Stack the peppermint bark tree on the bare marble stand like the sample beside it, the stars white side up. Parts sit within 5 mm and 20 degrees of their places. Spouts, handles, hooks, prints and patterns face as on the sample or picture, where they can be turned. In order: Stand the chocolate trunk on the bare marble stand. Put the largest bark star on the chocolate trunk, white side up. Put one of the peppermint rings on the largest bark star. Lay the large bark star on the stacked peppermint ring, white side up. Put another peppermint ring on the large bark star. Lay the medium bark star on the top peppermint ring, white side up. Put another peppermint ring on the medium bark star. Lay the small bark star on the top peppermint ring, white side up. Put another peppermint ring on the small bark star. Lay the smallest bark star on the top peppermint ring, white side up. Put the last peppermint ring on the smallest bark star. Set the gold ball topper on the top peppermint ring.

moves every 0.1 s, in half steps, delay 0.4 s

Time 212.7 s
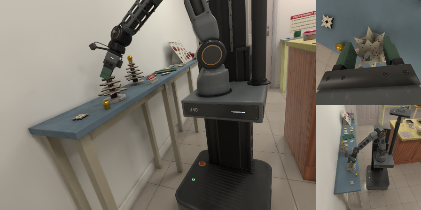C519 R435518432441580489483500599063e539438425

R523462501
R536442498
R547426495
R548424494
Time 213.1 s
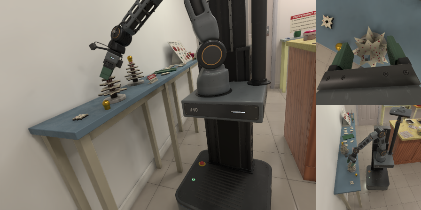C519 R436518432441580489483500599072e539438425

R535444494
R522466496
R509486498
hold
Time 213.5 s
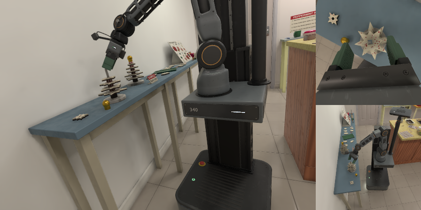C519 R443507432440580489483500599072e550437423

hold
hold
hold
B496500500
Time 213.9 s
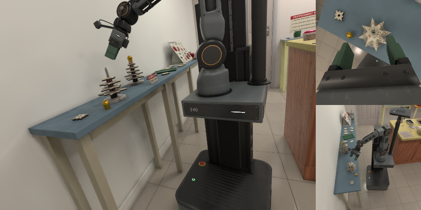C519 R448498431441580489483500599072e558437421

B489500500
B481500500
B474500500
B467500500
B459500500
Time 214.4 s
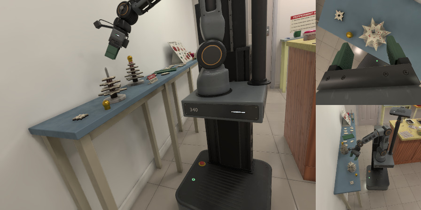C519 R448498431441580489483500599072e558437422

B453500501
B447500501
B442500500
B437500500
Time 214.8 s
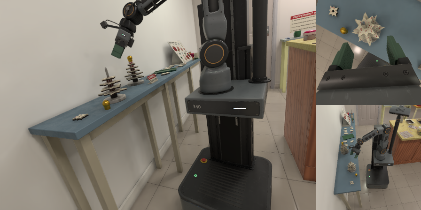C519 R454498440441580490483500599072e564437430

B433500500
B431500500
B427500500
B427500500
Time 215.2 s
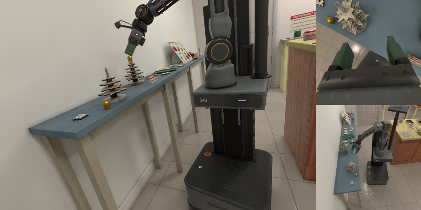C519 R467498458441580489483500599072e577437448

B426500500
B427500500
B427500500
B430500500
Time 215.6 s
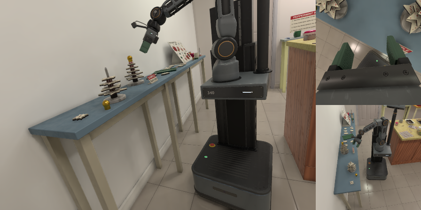C519 R481498479441580489483500599072e594437472

B433500500
B436500500
B439500501
B445500501
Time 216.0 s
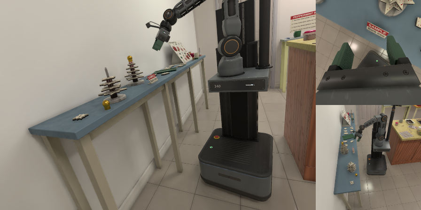C519 R499498504441580489483500599072e612437497

B451500500
B458500500
B464500500
B471500500
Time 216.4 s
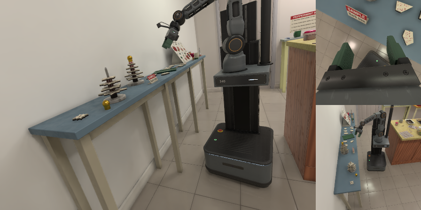C519 R517498530441580489483500599072e627437520

B478500500
B486500500
hold
hold
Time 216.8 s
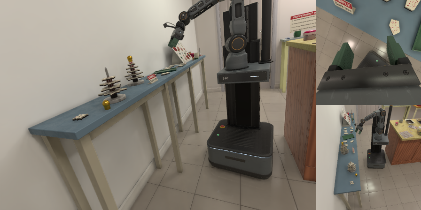C519 R528498545441580489483500599072e638437535

hold
hold
R501496504499502502470
R505496512499504504500
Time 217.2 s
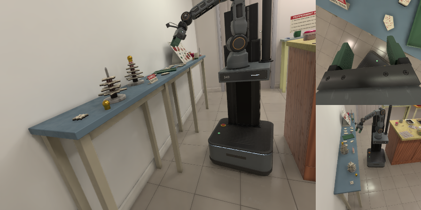C519 R532498550441580489483501598072e642437540

R514506542495514509500
R522520573492524512500
R527530592490530512500
R529536599492534512500
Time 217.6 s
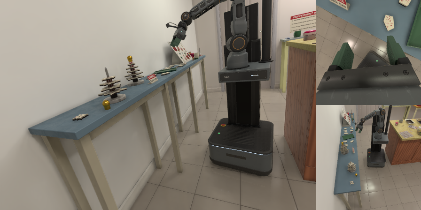C519 R532498550440579489483500599072e642437540

R528540600495536511500
R529540599498536508500
R528538600498536506500
R528538602501536504500
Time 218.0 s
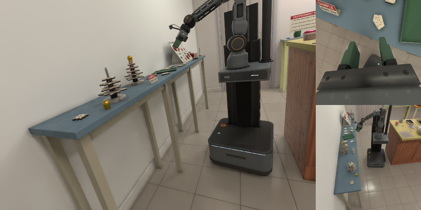C519 R536501563433574495498505600042e645437538

R527538604501538502500
R525536604503538503500
R525534606506538502500
R526532608506538500500
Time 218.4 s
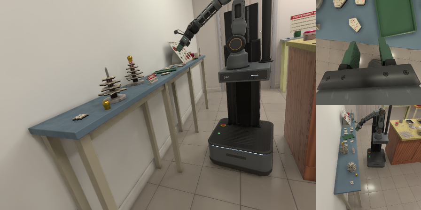C519 R542509584429570510523509597042e642437538

R526526608507538498500
R526524608507538496500
R524520608508536494500
R523516605509536492500
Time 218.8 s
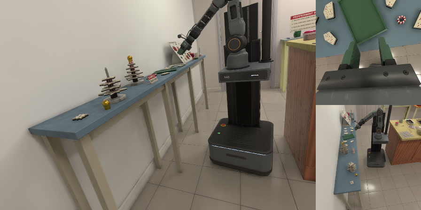C519 R548517605433568530548508587042e635437544

R521512598507534492500
R520510587505530491500
R521508588503530490500
R524506595499532489500
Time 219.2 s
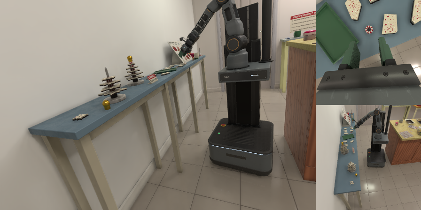C519 R554522628446568550569503572042e627438553

R525508604497534491500
R525508604492534491500
R527510604488534492500
R528512602482532497500
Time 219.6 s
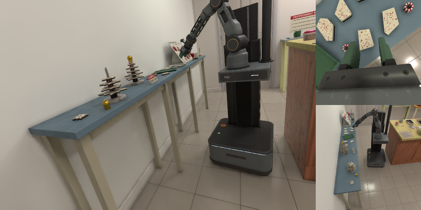C519 R559525647463568563584495554042e621442562

R525516597479526500500
R523520589475520505500
R518520566479514506500
R509516538488506505500
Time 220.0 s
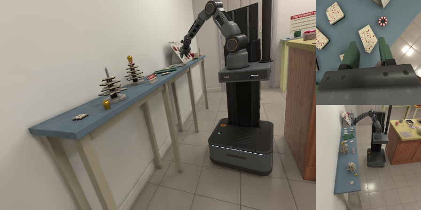C519 R565527669484574565594492532042e614449575

R502510513495502503500
hold
hold
hold
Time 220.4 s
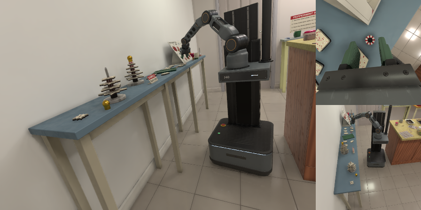C519 R569531685491583555598497519042e612460590

hold
R496510507
R493522515
R493530515
R495530511
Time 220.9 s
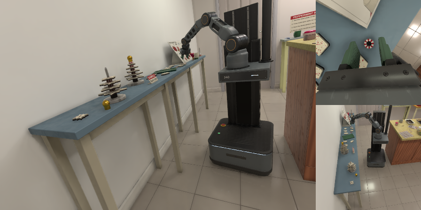C519 R570532688491585552599500517042e611462592

R496530507
R497532503
R498528501
R500524500
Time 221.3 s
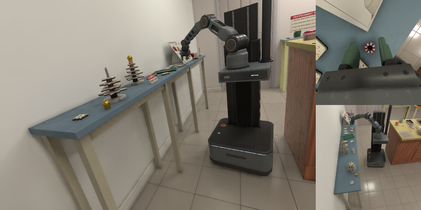C519 R569536691491585552599500517042e610465594

R500518500
R500510500
R500506500
hold
